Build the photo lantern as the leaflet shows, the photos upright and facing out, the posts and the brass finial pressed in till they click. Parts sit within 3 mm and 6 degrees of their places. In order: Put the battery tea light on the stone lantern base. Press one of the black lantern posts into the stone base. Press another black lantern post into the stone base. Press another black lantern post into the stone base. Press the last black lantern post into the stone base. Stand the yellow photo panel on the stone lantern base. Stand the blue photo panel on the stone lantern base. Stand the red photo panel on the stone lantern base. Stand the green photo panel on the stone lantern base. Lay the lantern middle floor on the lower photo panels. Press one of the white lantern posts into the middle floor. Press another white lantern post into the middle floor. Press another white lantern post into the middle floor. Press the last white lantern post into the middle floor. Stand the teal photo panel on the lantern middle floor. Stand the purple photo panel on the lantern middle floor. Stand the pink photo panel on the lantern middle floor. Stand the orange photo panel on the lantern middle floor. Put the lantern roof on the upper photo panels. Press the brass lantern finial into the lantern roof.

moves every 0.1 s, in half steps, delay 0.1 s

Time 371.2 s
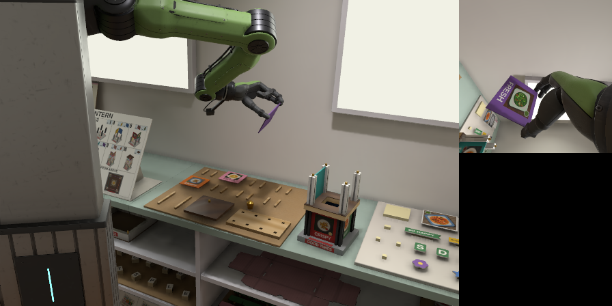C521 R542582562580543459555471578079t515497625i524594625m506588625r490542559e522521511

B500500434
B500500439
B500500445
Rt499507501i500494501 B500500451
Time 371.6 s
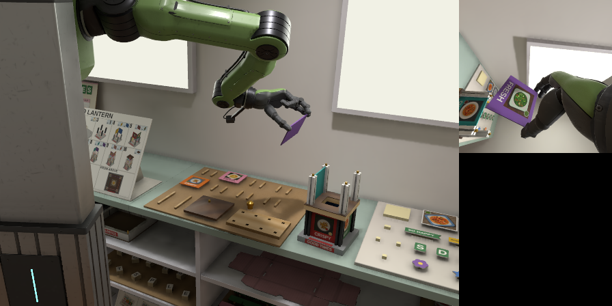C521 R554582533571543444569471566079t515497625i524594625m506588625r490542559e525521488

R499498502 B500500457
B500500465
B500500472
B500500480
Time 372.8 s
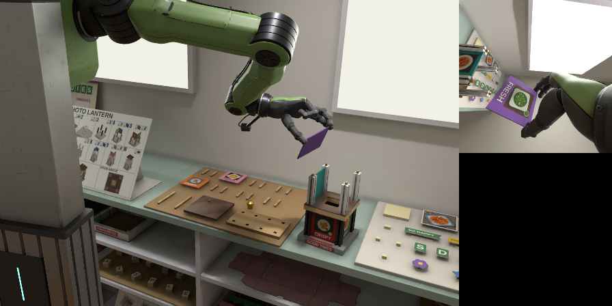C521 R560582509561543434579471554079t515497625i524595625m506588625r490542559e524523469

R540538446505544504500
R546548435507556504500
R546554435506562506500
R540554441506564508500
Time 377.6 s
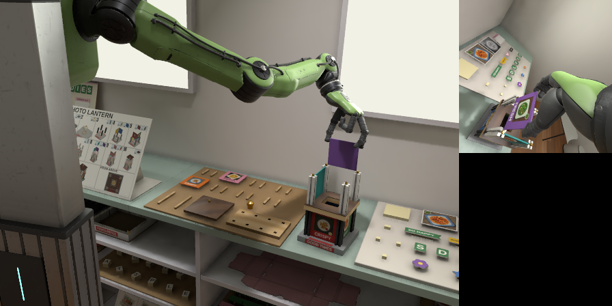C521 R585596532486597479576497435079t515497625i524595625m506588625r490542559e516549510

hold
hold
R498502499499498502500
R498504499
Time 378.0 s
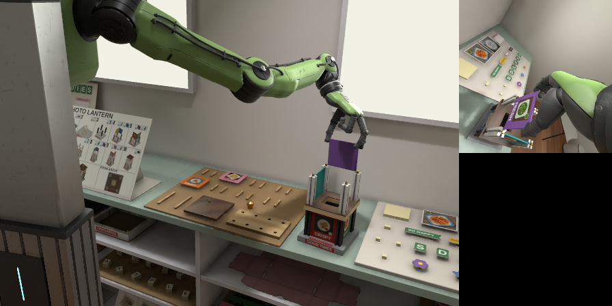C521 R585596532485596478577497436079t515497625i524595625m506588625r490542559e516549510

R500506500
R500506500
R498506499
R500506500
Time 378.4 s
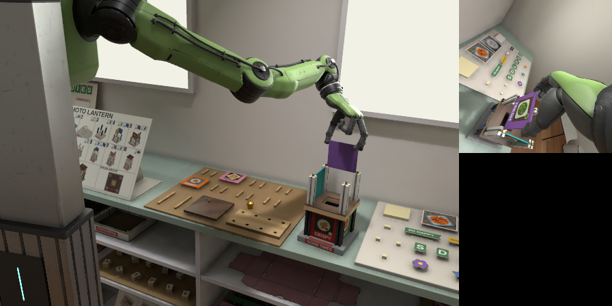C521 R585598532485596478577497436079t515497625i524595625m506588625r490542559e516550510

R503506503503500499500
R504506508503500497500
R502504507503500497500
hold
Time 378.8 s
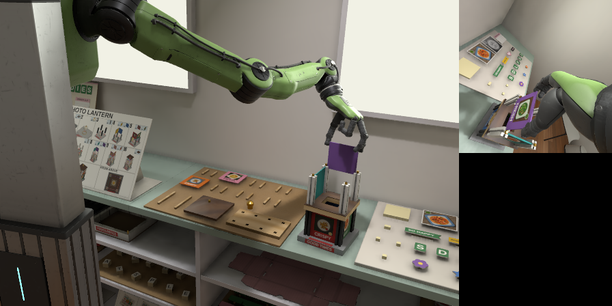C521 R586599533486597480577498436079t515497625i524594625m506588625r490542559e516550510

hold
hold
R500504500
R502512501501500498500
R500520500
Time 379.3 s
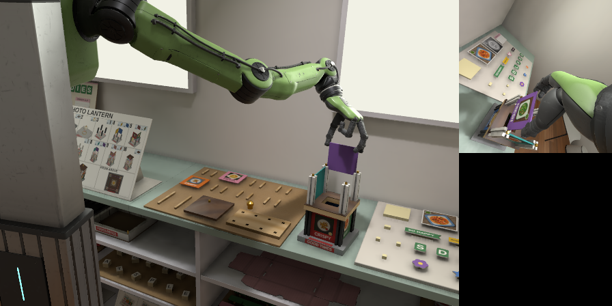C521 R586600533487597480577497436079t515497625i524594625m506588625r490542559e515550510

R500524500503500499500
R500528500
R500532500503500497500
R498532499
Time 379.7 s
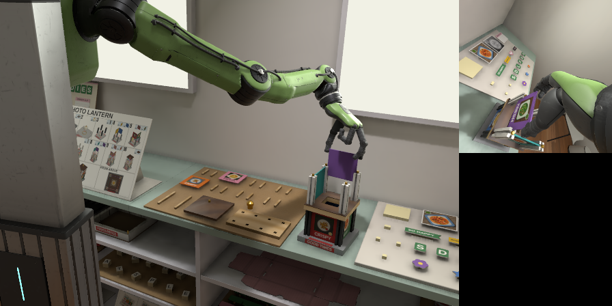C521 R586606533488598482577497436079t515497625i524594625m506588625r490542559e514552511

R498528499503500499500
R500524500503500499500
R500520500
R500514500503500499500
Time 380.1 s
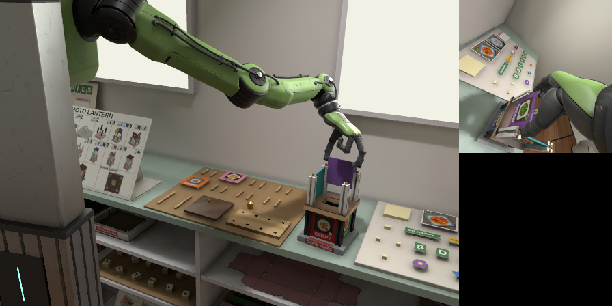C521 R586612533489598484577498436079t515497625i524594625m506588625r490542559e513554511

R500508500t500505501i500496501
Rt500502500i500499500
Rt500499500i500501500m500501500
R497500501t500498500i500502500m500503500
Rt500497500i500503500m500504500
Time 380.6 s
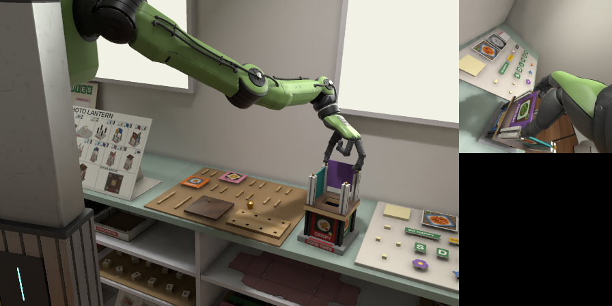C521 R586613533489598484576498436080t515497625i525596625m506588625r490542559e513554511

Rt500496499i500504500m500505500
Rt500496499i499505500m500512500r500499503
Rt500499500r500499505
Rr500499505
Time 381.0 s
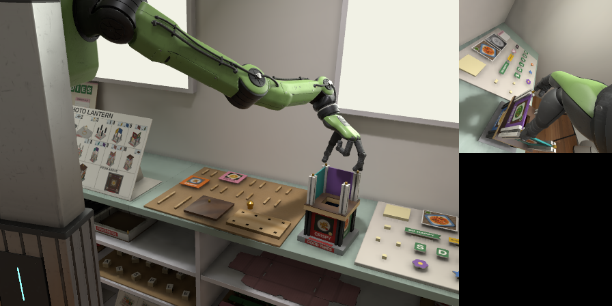C521 R586613533489598484576498436093t515492624i524602625m506598626r490541560e513554511

Rt500501500r500499504
hold
hold
Rt500499500r500500501
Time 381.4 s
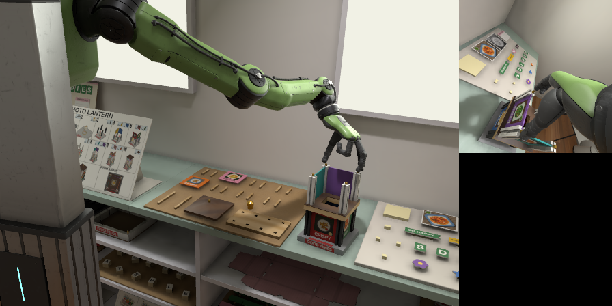C521 R586613533489598484577498436094t515493624i524602625m506602626r490540565e513554511

hold
hold
R500480500498500499500
R499462502497502497500
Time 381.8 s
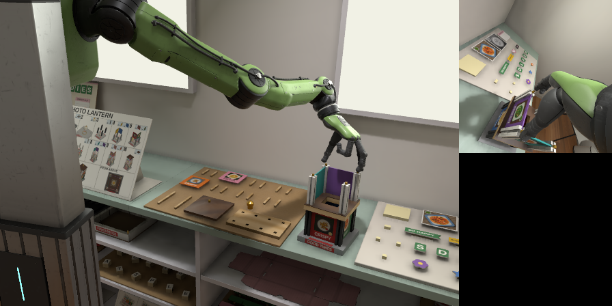C521 R586611533489598484577498436095t515492624i524602625m506602626r490540566e513554511

R488460511502512488500
R474470521508520475500
R463478530513522464500
R452480531520520458500
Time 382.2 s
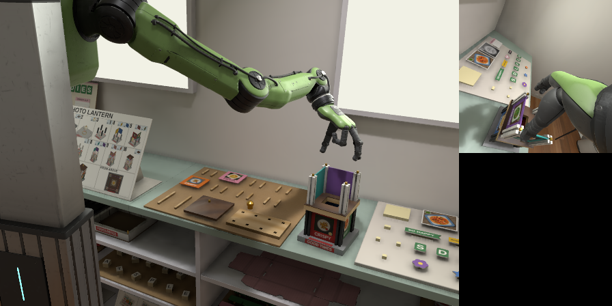C521 R582604537504599489567489427095t515492624i524602625m506602626r490540566e512557506

R443482532525514455500
R440484529530508459500
R447488523527504469500
R461490517521500479500
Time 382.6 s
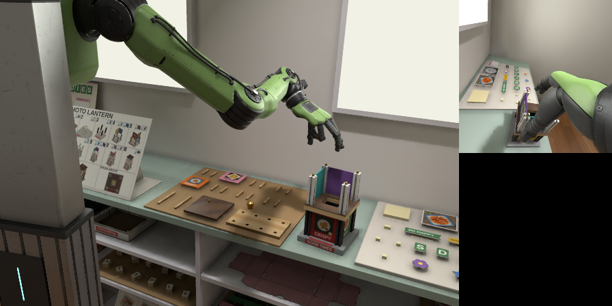C521 R571601543533594507558486420095t515492624i524602625m506602626r490540566e509563493

R479496512512498489500
hold
hold
hold
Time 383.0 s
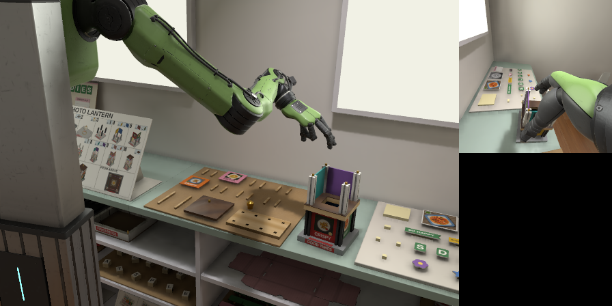C521 R569600545537592513558488419095t515492624i524602625m506602626r490540566e509564491

R499498502500500500500
hold
B500500503
R500500500 B500500512
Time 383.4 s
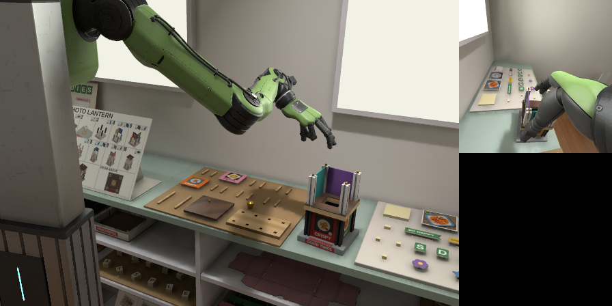C521 R568600545537592513558488420095t515492624i524602625m506602626r490540566e509564491

B500500527
B500500542
R497500503500500500500 B500500554
B500500563
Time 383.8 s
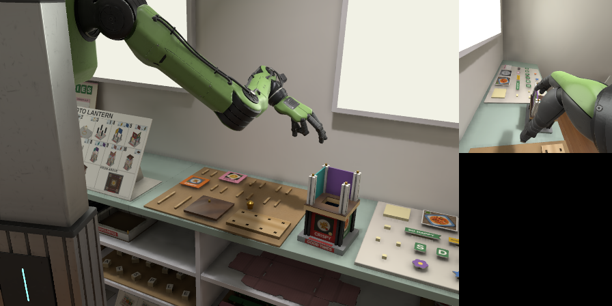C521 R561600564535592517567488426095t515492624i524602625m506602626r490540566e507564503

B500500570
R499498502 B500500574
B500500575
B500500572
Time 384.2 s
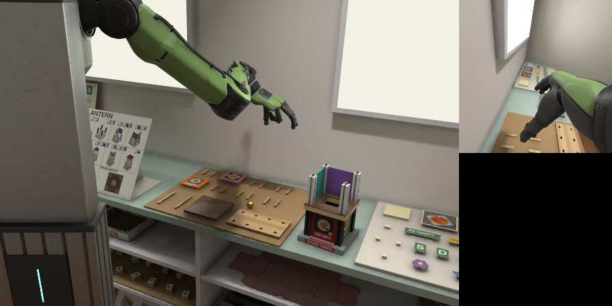C521 R539600598531592524581488442095t515492624i524602625m506602626r490540566e500564527

B500500568
B500500561
B500500550
R500500497 B500500537
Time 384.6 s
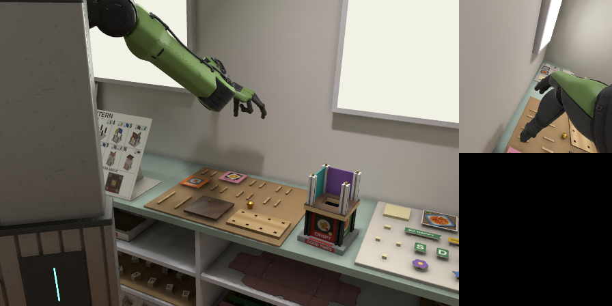C521 R516600621526592529590488458095t515492624i524602625m506602626r490540566e491564545

B500500524
R501500499
R503500500
hold
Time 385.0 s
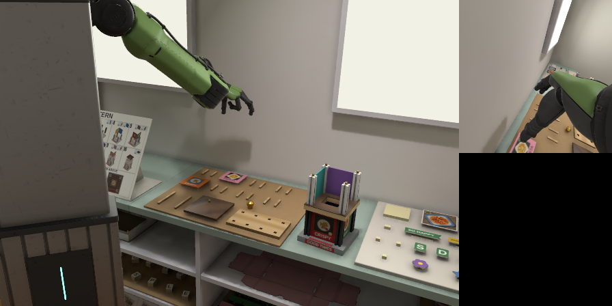C521 R510600626525592530592488462095t515492624i524602625m506602626r490540566e488564548

R500500500
hold
hold
R500502500
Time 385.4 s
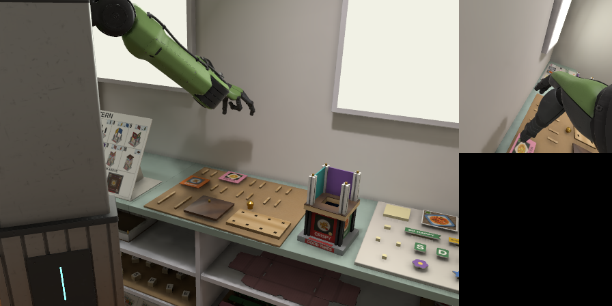C521 R511600626525592530592488462095t515492624i524602625m506602626r490540566e488564548

R500510500e500510500
R500520500e500522500
R500532500e500534500
R500540500e500540500
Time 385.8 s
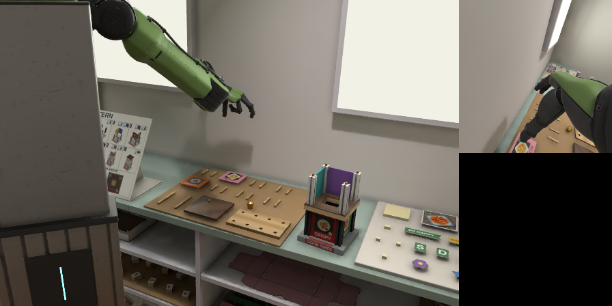C521 R511604626525592530592488462095t515492624i524602625m506602626r490540566e488568548

R500550500e499544498
R498552501e499546498
R497550500e499546498
R497548500e500546500
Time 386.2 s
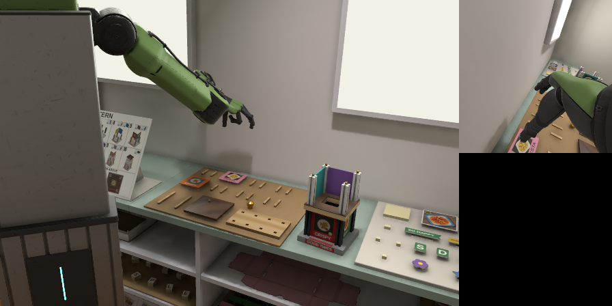C521 R511615626524592531592488462095t515492624i524602625m506602626r490540566e488578548

R500544500e500544500
R500544500e500544500
R500546500e500546500
R498546501e500546500
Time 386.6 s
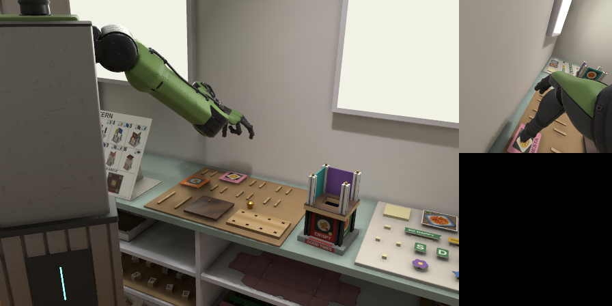C521 R511625626525592531592488462095t515492624i524602625m506602626r490540566e488588548

R498544501e500544500
R500546500e500546500
R500546500e500544500
R500546500e500544500
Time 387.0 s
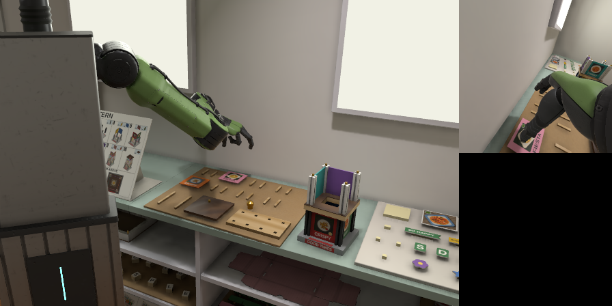C521 R511635626525592531592488462095t515492624i524602625m506602626r490540566e488598548

R498546501e500544500
R498546501e500546500
R497544500e500544500
R499542498e500544500
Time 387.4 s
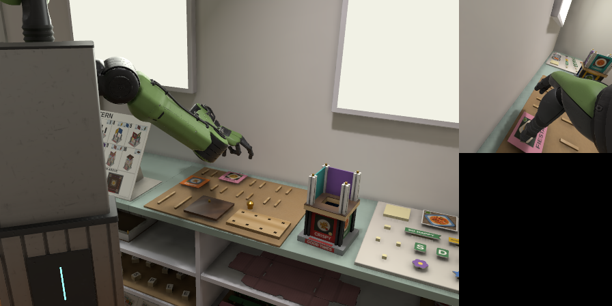C521 R511645626525592531592488462095t515492624i524602625m506602626r490540566e488608548

R500536500e501542502
R500524500e501532502
R500512500e501518502
R500504500
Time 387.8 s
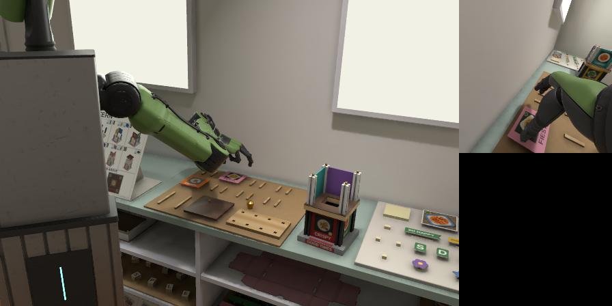C521 R511651626525592530592488462095t515492624i524602625m506602626r490540566e488615548

hold
hold
hold
R503514519507500505500
R506526534512502508500
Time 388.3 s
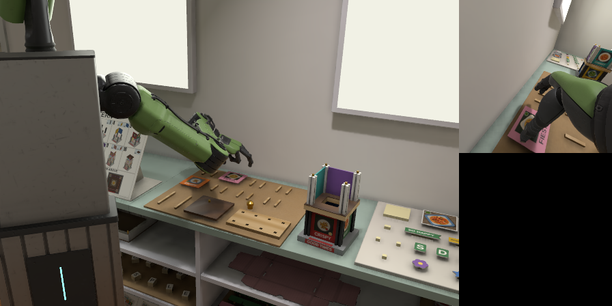C521 R511652628524592532592489462095t515492624i524602625m506602626r490540566e488615549

R505538533506504510500
R502544524496502511500
R503540513491500511500
R502530506487500509500
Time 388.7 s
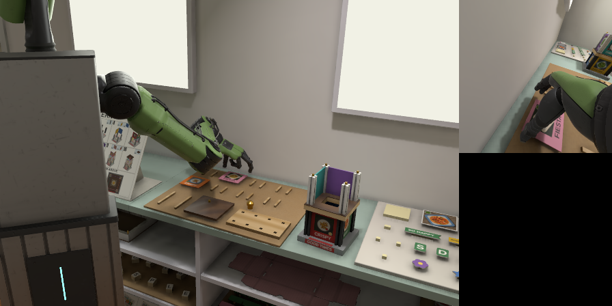C521 R512659633518593532592496460095t515492624i524602625m506602626r490540566e484617553

R501522502485500507500
R500516503488500508500
R500510503490500506500
R500506500490500506500
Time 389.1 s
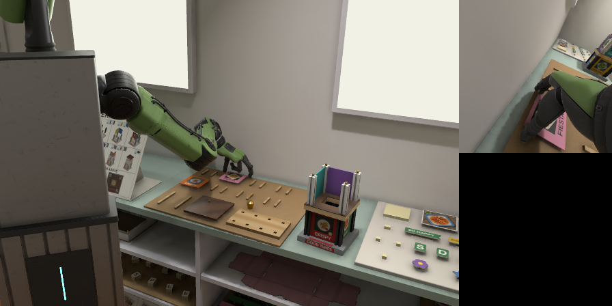C521 R512664633512597522592498460095t515492624i524602625m506602626r490540566e479616558

R500504500
hold
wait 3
R502498499t500504500i500495500m500496500
Rt500512500i500487500m500489500
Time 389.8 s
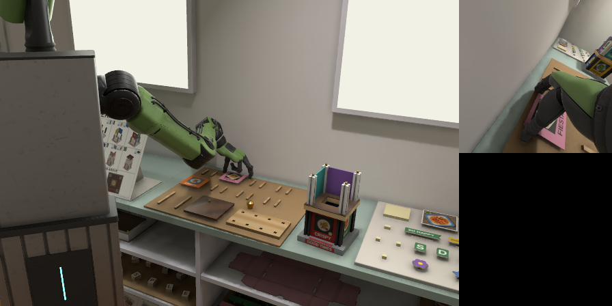C521 R512665633510598519592498460095t515492624i524602625m506602625r490540566e478616560

Ri500488500m500488500
R499500498498500501500t500501500i500501500m500500499
Rt500503501i500504500m500499500r500500498
R500500500500500500500r500500497
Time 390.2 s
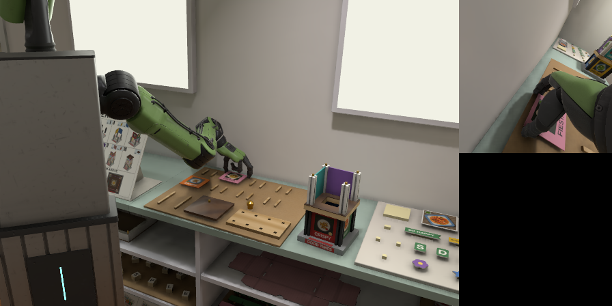C521 R512664633510598518592498460083t515498624i524594626m506597625r490540566e478616560

R500500500t500507501i500497500m500495500
Rt500505500r500500497
Rr500500497
hold
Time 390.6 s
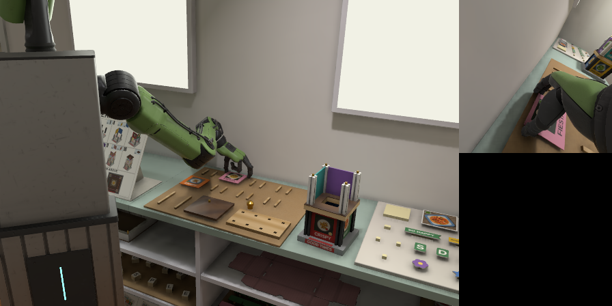C521 R512665633510598519592498460080t515499625i524592626m506597625r490540562e478616560

Rr500501498
hold
R499494498507500496500
R497488497513500491500
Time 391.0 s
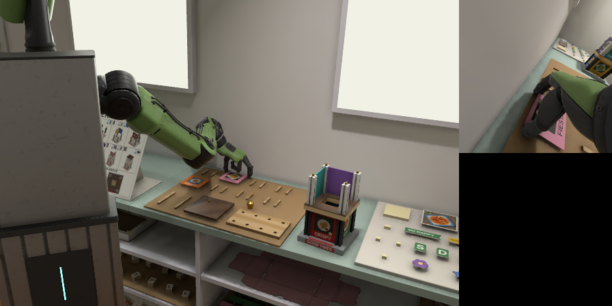C521 R512664633511597521592498460080t515499624i524592626m506597625r490541560e479616559

R499478496518500490500
R495468497519498489500
R470454505519492492500
R442442513516484497500
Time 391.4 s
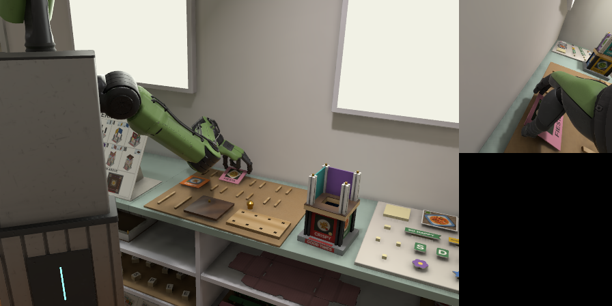C521 R510657633517592534593497462080t515499624i524592626m506597625r490541560e483617553

R418432521511474501500
R406432523510468502500
R416444519508472503500
R438460514505480503500
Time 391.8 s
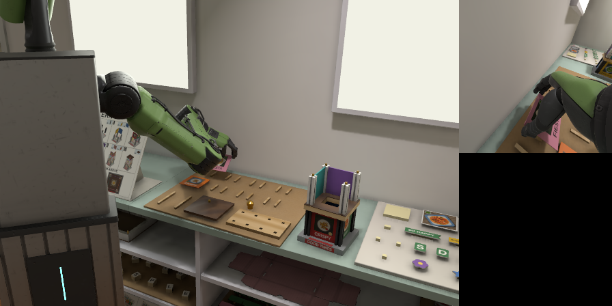C521 R492643637509589544598500481080t515499624i524592626m506597625r490541560e483618552

R465480509504488502500
R485494505
Rt498505501r500501499
hold
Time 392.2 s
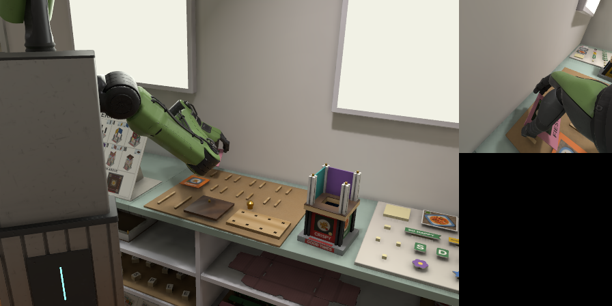C521 R487641638505589546599501486080t515499624i524592626m506597625r490542559e482618552

Rt499506500i500498500m500494500
R500500500500500500500
R500498500
R500488500e498488501
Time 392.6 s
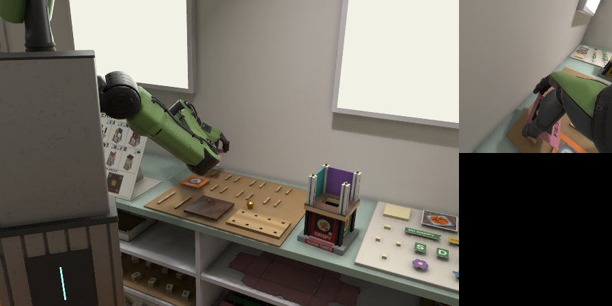C521 R487641638505589546599501486079t514499624i524590626m506597625r490542559e482618552

R500474500e498474501
R500460500e500462500
R500452500e500456503
R500446500e501452504
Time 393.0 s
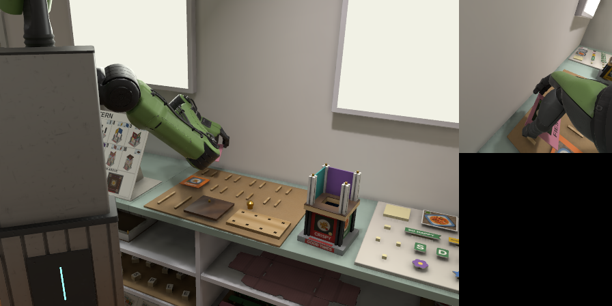C521 R487633639505589546599501486079t514499624i524590626m506597625r490542559e482611553

R500448500e500454503
R499454498e500456500
R499454498e500456500
R502456499t501506501e500456500
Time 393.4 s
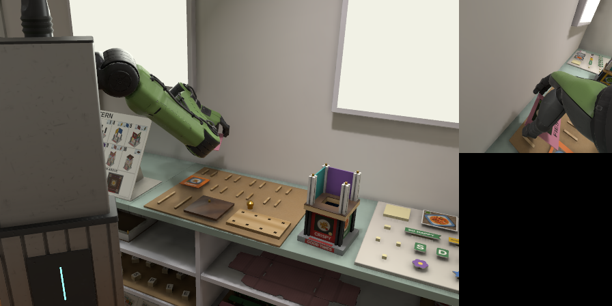C521 R487622639506589546599501486079t514499624i524590626m506597625r490542559e482601553

R502454499e500456500
R500454500e500456500
R500454500e498456501
R500456500e500456500
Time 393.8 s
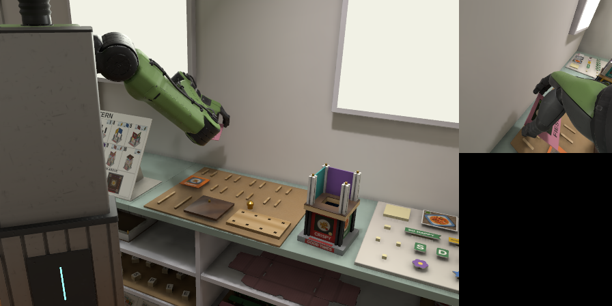C521 R487612639506589546599501486079t515499624i524590626m506597625r490542559e482591553

R499456498e500456500
R499458498e499458498
R500468500e499460496
R500482500e499476498
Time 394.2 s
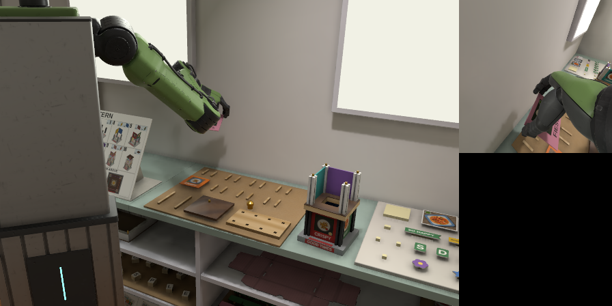C521 R487604639505589546599501486079t515499624i524590626m506597625r490542559e482582552

hold
hold
hold
hold
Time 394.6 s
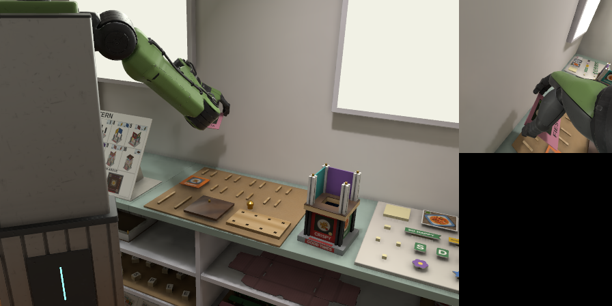C521 R487603639505589546599501486079t515499624i524590626m506597625r490542559e482581552

hold
B500500499
B500500492
B500500482
B500500470
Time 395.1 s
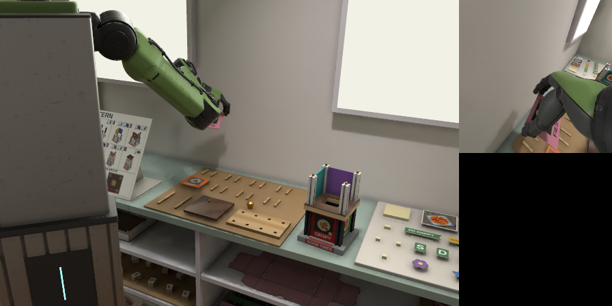C521 R489603637506589546599501485079t515499624i524590626m506597625r490542559e484581550

R503500497 B500500461
B500500452
B500500444
B500500436
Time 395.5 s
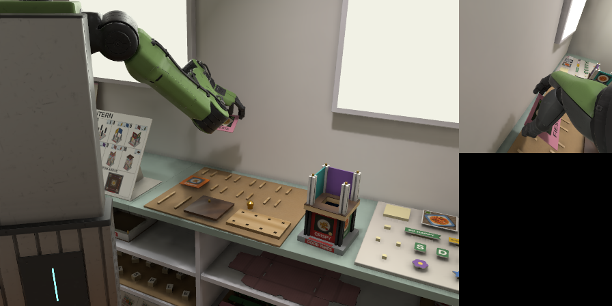C521 R508603625512589545596501473079t515499624i524590626m506597625r490542559e492581538

B500500431
R501498498 B500500426
B500500422
R501500498500502500500 B500500419
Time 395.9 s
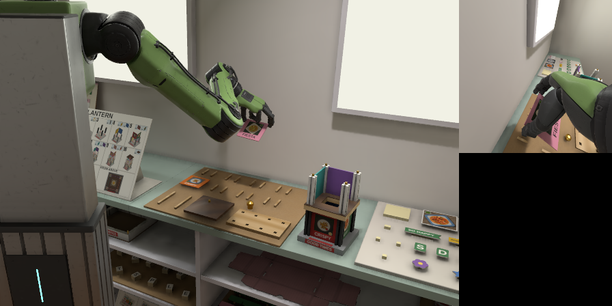C521 R535603599521589541588501453079t515499624i524590626m506597625r490542559e501581516

B500500418
R498498499500500500500 B500500418
R498498499 B500500420
B500500423
